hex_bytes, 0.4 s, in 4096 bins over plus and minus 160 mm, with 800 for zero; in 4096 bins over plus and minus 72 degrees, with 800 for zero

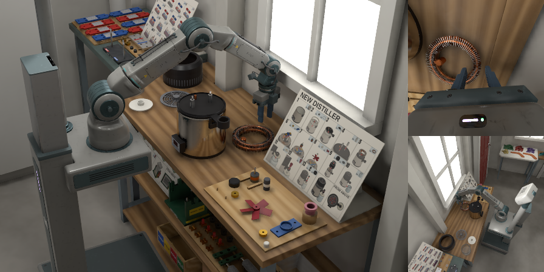R 244 1280 2107, -1 100 -1, 72 1 70, 42. Base. Camera 1363, 0 55 84, 100 0 0

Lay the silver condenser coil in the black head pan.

7EF81989880B7FD7F09D3800800800
